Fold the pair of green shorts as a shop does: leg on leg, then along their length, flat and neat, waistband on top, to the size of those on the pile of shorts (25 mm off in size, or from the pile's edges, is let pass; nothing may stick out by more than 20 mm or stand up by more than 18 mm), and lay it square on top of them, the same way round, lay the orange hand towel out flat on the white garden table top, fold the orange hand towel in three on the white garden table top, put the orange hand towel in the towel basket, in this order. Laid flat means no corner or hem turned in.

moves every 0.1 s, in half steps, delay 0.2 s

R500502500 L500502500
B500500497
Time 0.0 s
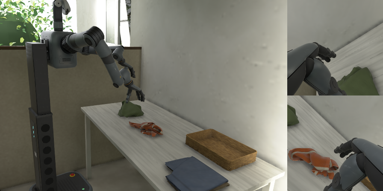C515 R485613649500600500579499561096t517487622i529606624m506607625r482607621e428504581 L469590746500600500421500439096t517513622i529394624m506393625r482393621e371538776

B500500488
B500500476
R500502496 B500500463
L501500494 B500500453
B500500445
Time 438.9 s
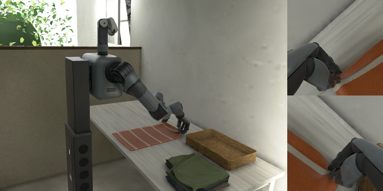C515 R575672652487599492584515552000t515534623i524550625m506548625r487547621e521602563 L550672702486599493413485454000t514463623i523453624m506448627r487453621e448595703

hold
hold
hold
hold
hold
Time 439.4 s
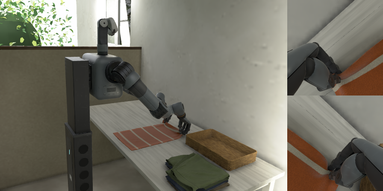C515 R577674653486599491584517552000t515534623i524550625m506548625r487547621e522601567 L552673703485599492413483454000t514463623i523453624m506448627r487453621e451595700

R504504502t507537483i498476488m500489493r500501500 L502504502t507465483i498520489m500516491r500499500
R506504503502500498500t505526490i499488494m500498497r499508501 L504504504502500498500t506477490i499509495m500506494r499492501
R506502503504500496500t503502498i501509500m500513500r498521502 L507502505502502496500t503501499i501487501m500489498r498479502
R506502503t502483501i502525500m500529502r497530502 L507504505502500496500t503520501i503472501m500475500r497470502
R506502503502500498500t502478501i502524499m500524500r498522500 L507504505t503524501m500480499r498478500
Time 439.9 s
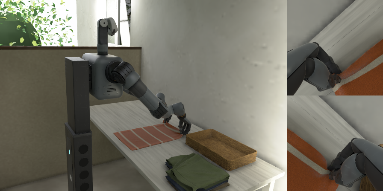C515 R578674654487599492584516552000t515535623i524551625m506550625r487551622e522601567 L553674703486599493413484454000t514463622i524452624m506446626r487449621e452595700

R506504503502500496500t501479501i502522499m500515499r499510498 L506504503502500498500t502521501i502478499m500485499r499490498
R506504503502500496500t500492499i501509499m500507498r500503498 L506502503502500496500t500508500i501491499m500494498r500497498
R506504503502500498500t500499500i500502500m500503499 L506502503502500496500i500497500r500498499
R508502503504500498500m500502500 L507504505502500496500
R508502503504500496500 L507504505504500496500t500499500
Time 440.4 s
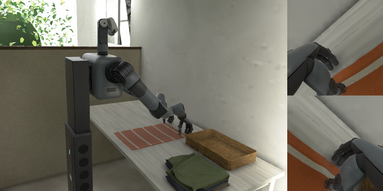C515 R580674654490599493584512552046t517515623i526579624m506577624r485577621e521602568 L555674705489599494412488454046t517485623i526422624m506423624r485424621e452595699

R508504503 L506504503
R506504503502500496500 L506504503502500498500
R506502503 L507502505502500496500
R506502503502500498500 L505502506502500496500
R504502502502500498500
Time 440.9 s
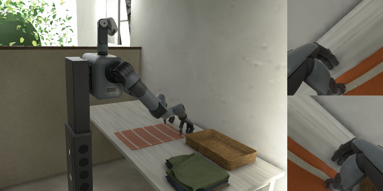C515 R582675655493600496585508552045t517516624i526578624m506578625r485577621e521602569 L557675706492600496412491454045t517484623i526422625m506422624r485422621e453595698

L502502500
hold
L500502500
R502502502 L500502502
R513502505 L509502509502500498500
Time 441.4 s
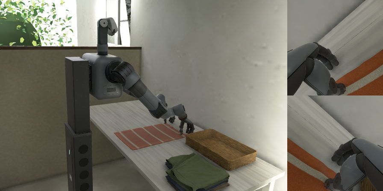C515 R583675656494600496585507553045t517516624i526578624m506578625r485577621e521602569 L558675706494600497412493454045t517484623i526422625m506422624r485422621e453596698

R523500510502500498500 L521502514
R527500512502500496500 L524502516502500498500
R527500510502500496500 L522498516502500496500
R519496508504500496500 L513494511502500496500e508492501
R509490505504500496500 L507486505503500494500e497492510
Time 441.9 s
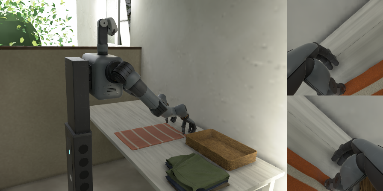C515 R588675658496600497585505553045t517516624i526578624m506578625r485577621e522600573 L562675710495600498412495453045t517484623i526422625m506422624r485422621e457595695

R504476504504500496500 L502474502e488494517
R502466500502500496500e510494479 L500468500502500496500e486494521
R498466498502500496500e512494477 L500466500
R498468498 L496470498
R494472497 L491472495
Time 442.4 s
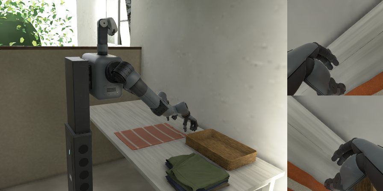C515 R591669659500600500585500553045t517516624i526578624m506578625r485577621e523599572 L563668711500600500411500454045t517484623i526422625m506422624r485422621e456593698

R490474497 L489474493
R487476495 L487474491
R485476493 L485476489
R485478491 L483480490
R485482491 L483484492
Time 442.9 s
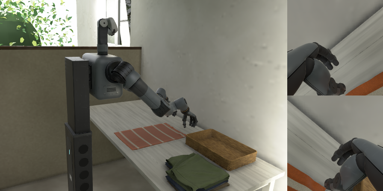C515 R588661658500600500585500553045t517516624i526578624m506578625r485577621e525598566 L561660709500600500412500453045t517484623i526422625m506422624r485422621e451591704

R490490497 L491492493
hold
hold
hold
hold
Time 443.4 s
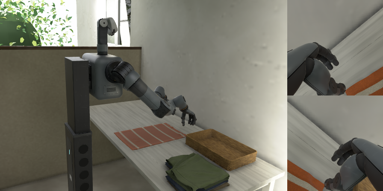C515 R586657657500600500585500553045t517516624i526578624m506578625r485577621e525599563 L558657707500600500412500453045t517484623i526422625m506422624r485422621e448591706

hold
hold
hold
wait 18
R493518495498500502500 L491516495
R489534491 L483532490500500502500
